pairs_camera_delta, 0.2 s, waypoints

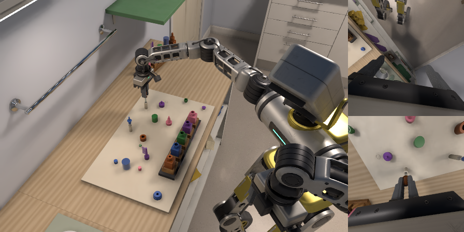R -138 -105 1424, -1 71 71, -43 64 -64, 11. L 207 234 667, -1 71 71, 35 66 -66, 110. Base. Camera 1837, 1 -71 -70

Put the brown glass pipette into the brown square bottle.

R: position x=+8 y=-16 z=-48 grip=-11 | L: position x=+0 y=+0 z=+0 | base forward=+0 left=+0 turn_left=+0.0
